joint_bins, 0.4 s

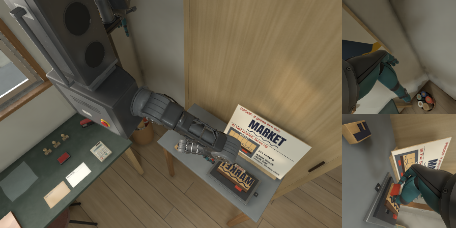R joints 15 68 -97 111 -19 -95 96, 180 -485 79, -17 -72 -67, 96 -27 5, 21, tips 15 22 124, 16 71 125, 7 44 63, -10 43 56. L joints -34 135 39 119 86 -86 119, 496 301 526, 1 -1 -100, -49 -87 0, 96, tips 15 12 123, 21 -106 124, 4 -106 125, -13 -107 122. Torso joints 745. Base. Camera -300 -553 1300, 44 32 -84, 50 -86 -6

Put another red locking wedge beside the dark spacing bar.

130 130 158 119 212 108 162 16 128 128 128 128 128 128 128 128 128 128 128 128 129 128 128 128 129 128 127 255 128 128 128 128 128 128 128 128 128 128 128 128 127 128 128 128
